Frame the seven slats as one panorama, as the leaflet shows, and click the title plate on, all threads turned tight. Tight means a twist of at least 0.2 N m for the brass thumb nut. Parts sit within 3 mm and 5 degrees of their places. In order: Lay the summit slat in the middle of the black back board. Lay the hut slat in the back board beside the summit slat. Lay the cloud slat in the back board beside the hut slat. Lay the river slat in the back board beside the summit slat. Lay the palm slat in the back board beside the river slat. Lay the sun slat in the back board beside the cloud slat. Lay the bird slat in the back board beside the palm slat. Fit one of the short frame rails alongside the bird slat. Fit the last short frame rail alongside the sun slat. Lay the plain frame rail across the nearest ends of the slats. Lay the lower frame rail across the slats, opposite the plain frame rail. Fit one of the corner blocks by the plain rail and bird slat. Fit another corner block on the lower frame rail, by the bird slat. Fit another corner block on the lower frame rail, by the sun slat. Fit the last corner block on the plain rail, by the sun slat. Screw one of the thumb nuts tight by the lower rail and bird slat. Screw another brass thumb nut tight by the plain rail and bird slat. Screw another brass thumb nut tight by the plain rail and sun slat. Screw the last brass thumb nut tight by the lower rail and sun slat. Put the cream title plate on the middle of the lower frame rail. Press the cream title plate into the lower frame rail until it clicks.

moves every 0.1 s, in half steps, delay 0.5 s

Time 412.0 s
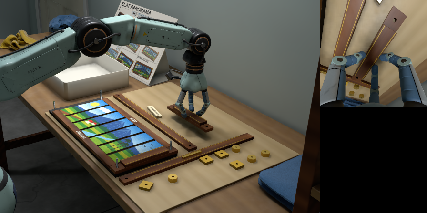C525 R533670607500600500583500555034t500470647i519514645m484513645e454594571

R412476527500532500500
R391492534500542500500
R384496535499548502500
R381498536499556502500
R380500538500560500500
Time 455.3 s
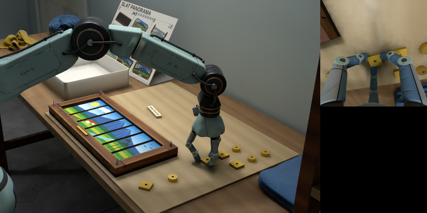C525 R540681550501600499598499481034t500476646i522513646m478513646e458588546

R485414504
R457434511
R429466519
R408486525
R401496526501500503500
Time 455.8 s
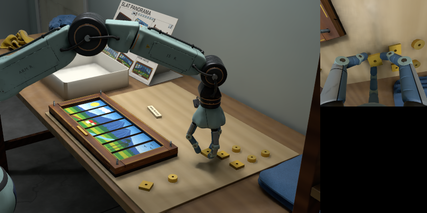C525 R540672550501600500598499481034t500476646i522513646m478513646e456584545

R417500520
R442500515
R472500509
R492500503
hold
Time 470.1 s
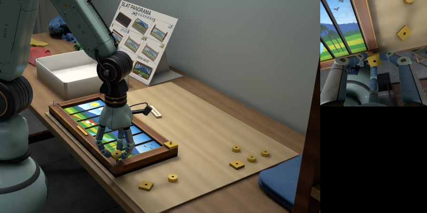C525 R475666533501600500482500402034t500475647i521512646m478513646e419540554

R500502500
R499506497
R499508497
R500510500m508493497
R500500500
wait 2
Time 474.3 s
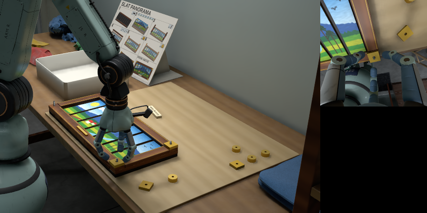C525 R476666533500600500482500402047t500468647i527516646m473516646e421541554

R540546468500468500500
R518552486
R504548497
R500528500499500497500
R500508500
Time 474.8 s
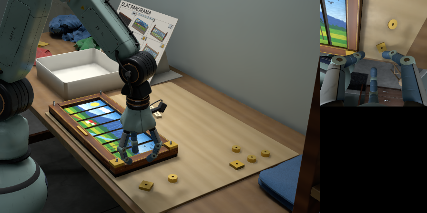C525 R492662519501600501531500405047t500468647i527516646m473516646e429543549

hold
R499500502
hold
hold
hold
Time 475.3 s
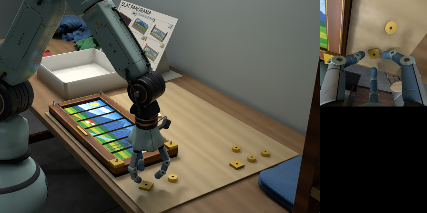C525 R496673517501600501539500408047t500468647i527516646m473516646e441548545

R500514500
R499528502
R499534502
R500532500
R500524500
R500516500
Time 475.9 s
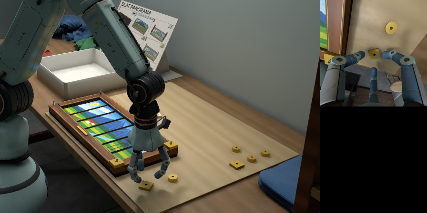C525 R496673517501600500539500408047t500468647i527516646m473516646e441548545

hold
R500506500m500500501
hold
Rm499499501
Rt500500499
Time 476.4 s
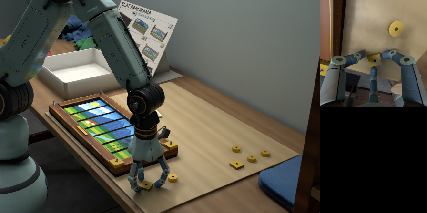C525 R496681517501600500539500408047t500468647i527516646m473516646e446551543

Ri500500501
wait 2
Rt500504501i496498501m503498501
Ri496498500
Ri495498500m504498500
Rt500505500i495497500m505498500
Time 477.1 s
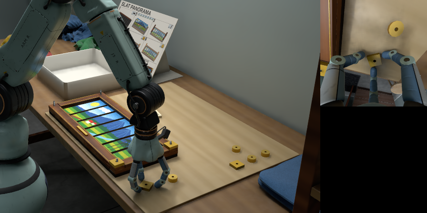C525 R496681517501600500539500408047t500468646i527515646m473516646e446551543

Rt500506500i495497500
Ri496497500m504497500
Rt500501500i495497500m504497500
Rt500503498i497498498m504497498
Rt500507497i494497497m508495497
Rt500508497i494497497m509494497
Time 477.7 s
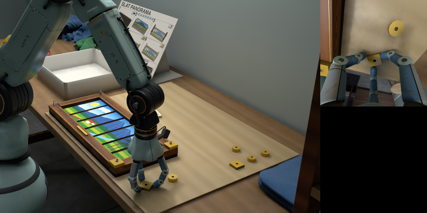C525 R496681517501600500539499408040t500472647i523513647m474515647e446551543

hold
Rm507494498
Ri496499499
hold
hold
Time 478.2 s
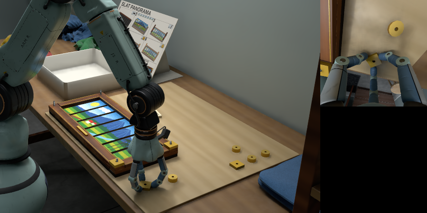C525 R496681517501600500539500408033t500476646i519511646m477514646e446551543

R500502500
R500496500m507493497
R500488500
R500478500t500505498i498500499m507492497
R500460500t500504499i499501500m505494498
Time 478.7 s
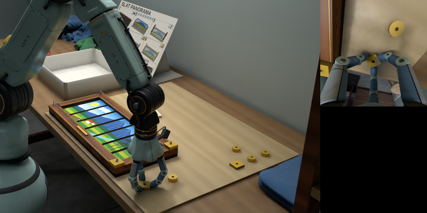C525 R496681517501600500539500408031t500477646i518510645m477514646e446551543

R500440500
R497420505499498502500
R493412514499492502500i500500499m506494497
R482434542500476500500
R471466570500458500500t500506498i499498499m507493497
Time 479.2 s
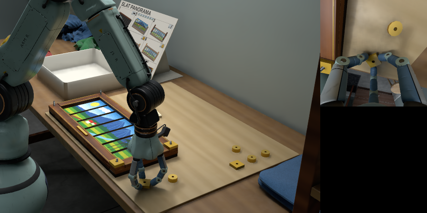C525 R496679517501600500539500408031t500477646i517511646m477514646e444550544

R462488595500438500500i498498499m508492496
R456498607502422501500t500507497
R451502612502412501500m508492497
R449502616501404503500i498499500m506493497
R449500611501400503500
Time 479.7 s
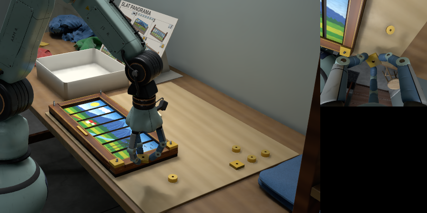C525 R494660521501600500547500412032t500477647i518512645m477514646e430544549

R450500605502400501500
R450502600502398501500
R449502598502398501500
R447502597502398501500
R445502593501398503500
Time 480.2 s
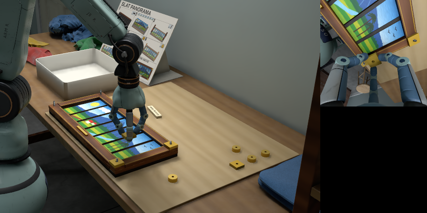C525 R482658550501600499594499466031t500477646i518511645m477513646e415539556

R438500588501398503500
R430500582503398504500
R424502581501398503500
R424502581501398503500
R418502583501398503500
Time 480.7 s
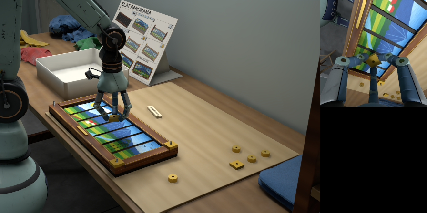C525 R468658577501600499583500556031t500477646i517511646m477514646e406538554

R412502582501398503500
R403502578501402503500
R399502572501406503500
R401502568501416503500i500498500m507492497
R408502563501430503500
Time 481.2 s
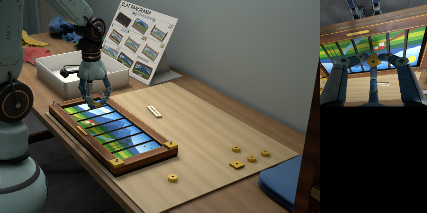C525 R449658600501600499501501600031t500477646i517511646m477514646e406538551

R426502549501448503500
R445500536501466503500
R471500519502482501500
Ri498500499
hold
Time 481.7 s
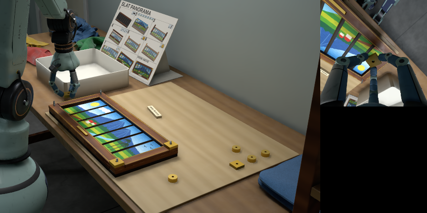C525 R423658621502600499424502565031t500477646i518511646m477513646e411539556

R500500500501502503500
hold
hold
R498518499500498500500
R495534496
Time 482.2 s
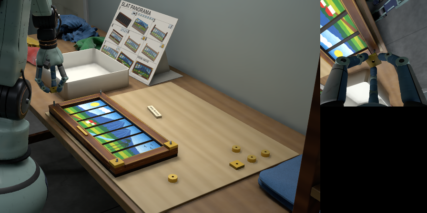C525 R411658629502600500408502540031t500477646i518510646m477513646e412540562

R495538496
R498534499502500501500
R500524500
R500514500
hold
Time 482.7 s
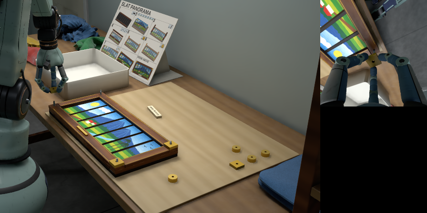C525 R411660628501600500409501540031t500477646i518511646m476513646e412540563

hold
hold
hold
hold
R498502499
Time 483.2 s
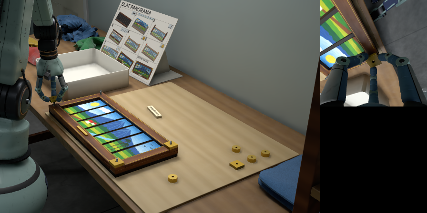C525 R410668628501600501408500540031t500477646i518511646m476513646e412541568

R499506497
R499508497
R498510499
R500500500
hold
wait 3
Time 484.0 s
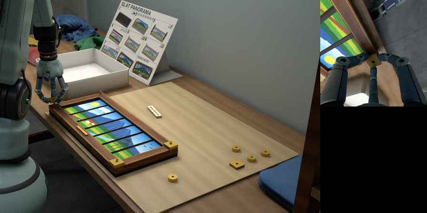C525 R410668628501600501408500540031t500477646i518511646m476513646e412541569

hold
R498500499
R498504499501500498500
R498508499
R498510499
R500500500
Rt500505498i496497498m508493497
hold
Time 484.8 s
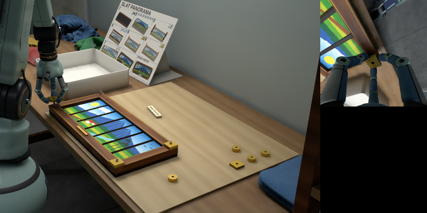C525 R410669628501600501408500540031t500477646i517511645m476513646e412541569

Ri498498499
hold
Ri501500500m507492496
hold
R500504500
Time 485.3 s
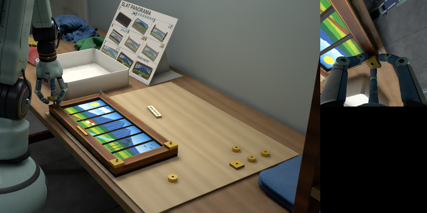C525 R410669628502600501408501540030t500477646i517510645m476514646e412541569

R500508500498500499500
R500510500
R500512500i497498499m506493497
R501512498
R501510498
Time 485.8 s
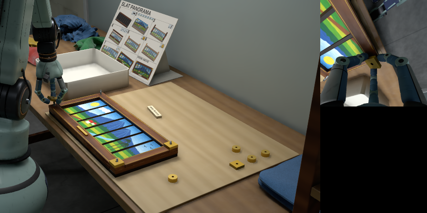C525 R410669628502600501408501540029t500477646i516509644m477514646e412541569

R498508499
R498504499
hold
hold
R500500500500508500500
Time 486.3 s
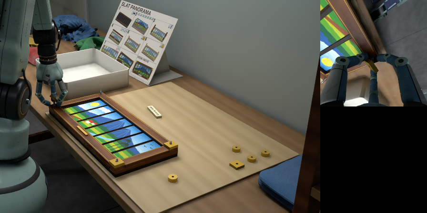C525 R410672628502600501408502540028t500476646i515508644m478513645e412542572

R500500500500516500500
R498500499500520500500
R498500499500520500500
hold
Rt500507498
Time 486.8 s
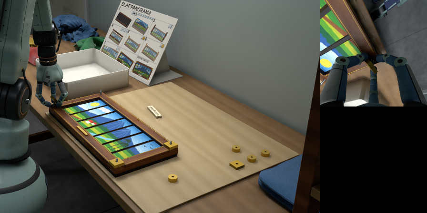C525 R410673628502600501408502540028t500476646i513507644m477513646e412542573

hold
hold
Rt500503499m504496499
Rt500499500m501500500
Rt500497500i502501500m498501500
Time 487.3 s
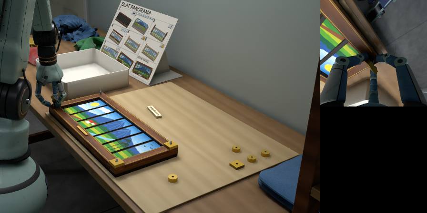C525 R410673628502600500415501553028t500476646i513507644m477513646e412542573

Rt500496500i504502501m497502500
Rt500494500i510506502m494503500
Ri510506502
Rt500496500i509506502m499500500
Ri506504501
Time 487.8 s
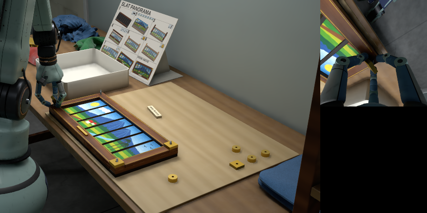C525 R410673628502600500415501553028t500476646i513507644m476514646e412542573

hold
hold
R500494500
R500486500
R500482500
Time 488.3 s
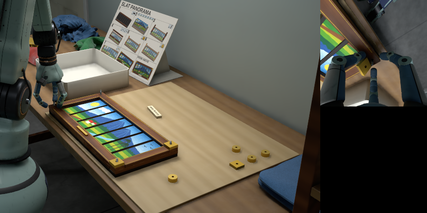C525 R409673628502600500415501553045t500469647i523513645m471517646e412542573

R500480500
R499484502i501500501
R499490502
R500494500
hold
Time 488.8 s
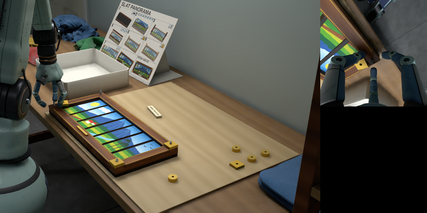C525 R409671628502600500415501553046t500468647i527515646m473516646e412542571

R500500500
hold
hold
hold
R504498502502518501500
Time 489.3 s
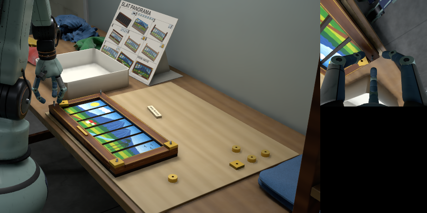C525 R409668628502600500415501553047t500468647i528516647m473516646e412541568

R510498502502536501500
R514496504502554501500
R514496504500568500500
R514496504500580500500
R515496505502586501500
R514494507502588501500
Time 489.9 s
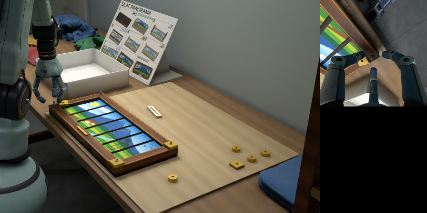C525 R410667628502600501418501557047t500468647i528516647m473516646e412541568

R514494507502588501500
R515496505502582501500
R515496505502574501500
R512496503500556500500
R510496502500540500500
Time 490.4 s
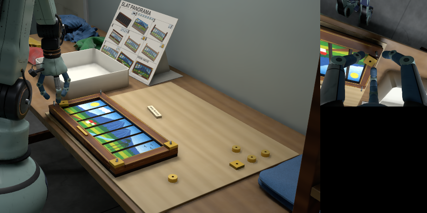C525 R414666629501600501470499595047t500468647i528516647m473516646e413541568

R505498503500522500500
hold
hold
hold
hold
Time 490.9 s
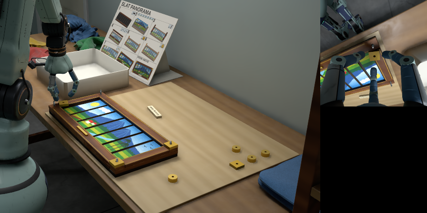C525 R417665630500600501539498592047t500468647i528516647m473516646e413541568

R500514500
R501526498
R500530500
R500530500
R500524500
R500516500
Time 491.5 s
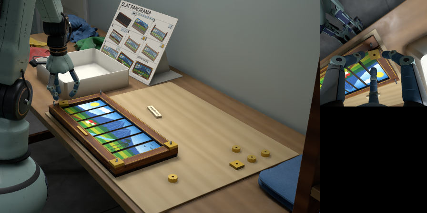C525 R418665631501600501548498588047t500468647i528516647m473516646e413541568

hold
hold
R500502500
hold
hold
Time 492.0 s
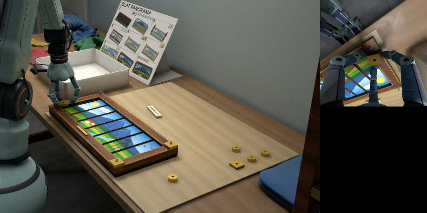C525 R418672631500600501548499588047t500468647i528516647m473516646e414543574

Rt500504501i495497500m503498501
hold
Rt500504500i495497499m504498500
Rt500506500i494497500m505497500
R500504500501500498500t500506500i499500500m505497500
Rt500505500i499500499
R502504501t500501500i497498499m501499500
Rt500504498i492495497m504497498
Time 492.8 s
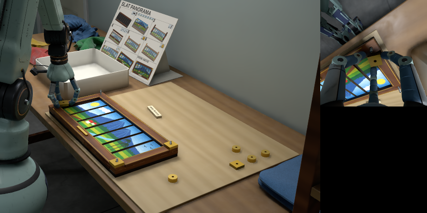C525 R418673630500600501548499588041t500471647i524514647m475514647e415543574

Rt500507497i487492495m508496496
Rt500508497i488493495
Rm505497498
Ri489494496m503498499
hold
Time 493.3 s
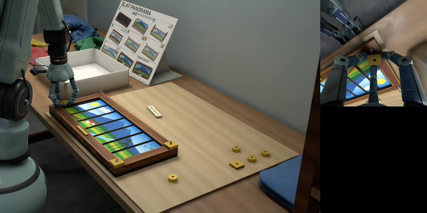C525 R418673630501600501548499588036t500474647i524514647m479512647e414543574

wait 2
R501498498
R500494500
R500486500i489492495
R500478500t500504499i491492496m503499499
R500470500500498500500t500503499i493493497m502501499
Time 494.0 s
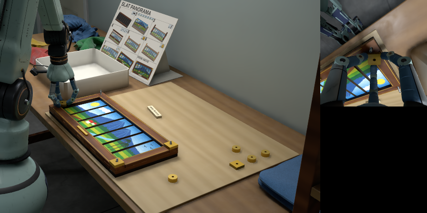C525 R418673631501600501547499588031t500476646i523514647m483510645e415543574

R498462499500492500500i494493497
R495464497500474500500
R488470497500456500500m500500501
R483476499497446501500
R481478498497444501500t500506498i494492497m500499500
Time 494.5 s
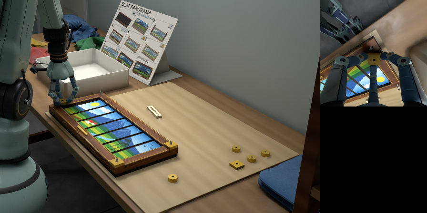C525 R418670631501600501548498588031t500476646i522514647m482509645e414542572

R482482496499454502500i493492497m502498499
R485486495500468500500t500507497i493491496m502497498
R492492498500484500500t500506498i494492497m500499500
Rt500505498i495493497m498500500
Rm498501501
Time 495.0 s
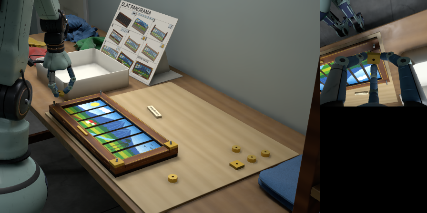C525 R416661630501600501520499598031t500475646i521513647m483511646e412540565

R500500500500500500500
Rm502500499
Rt500504499i496495498m501500500
Ri497495498m500501500
Ri497494498m499500500
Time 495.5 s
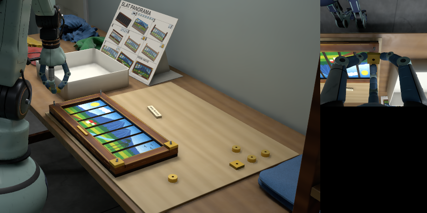C525 R413658629500600501494499600030t500475646i521513647m483509645e412540562

R498504499t500506498i495493498m502499499
R494518499504494491500t500505499i496495499m501500500
R489532499508490484500i496495498
R490534498508490484500t500504499m499501501
R496530498507492486500m500499500
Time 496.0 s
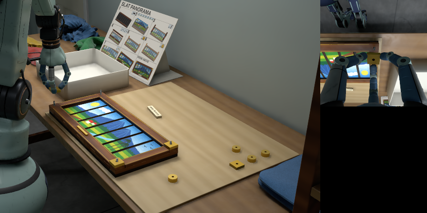C525 R413658629500600501494499600031t500474647i521513647m482510645e412540562

R500524500
R500514500503498499500
R500506500
hold
hold
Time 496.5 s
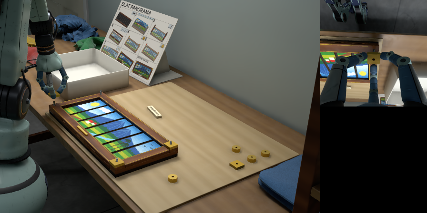C525 R411664629509599505489496599031t500475647i522513647m483510645e411540564

hold
hold
R500502500
R500506500
R500508500
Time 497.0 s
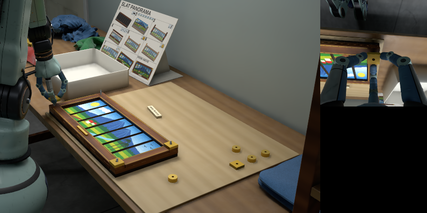C525 R411667629512599508486494599031t500475647i522513647m482510645e411540566

R500510500
R500510500
hold
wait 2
R500502500
R500506500
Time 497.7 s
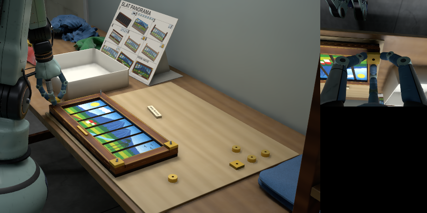C525 R411669629512599508486494599031t500475647i522513647m482509645e411541568

R500508500
R500508500
R500508500
R500508500
R500508500
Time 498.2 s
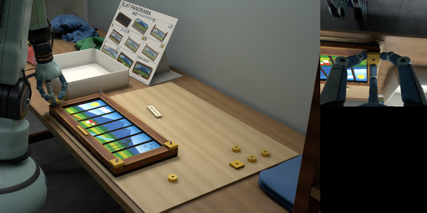C525 R411670629512599508486494599031t500475647i522513647m482509645e411541569

hold
R500500500
hold
Rt500505498i496494498m501500499
hold
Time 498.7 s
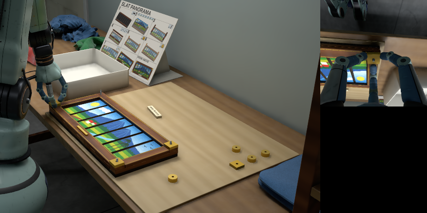C525 R411672629512599508486494599031t500475647i522513647m482509645e411542571

hold
hold
R500500500500502500500
R500500500500504500500
hold
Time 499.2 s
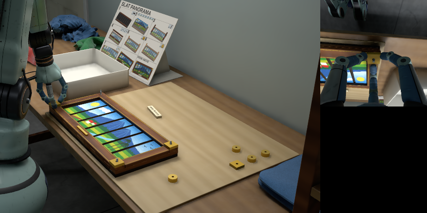C525 R411672629512599508486494599030t500475647i522513647m483509645e411542571

hold
hold
Rt500502499i498497499
Rt500499500i499500500
Rt500498500i502501500m498501500
Rt500496500i504502500m496502500
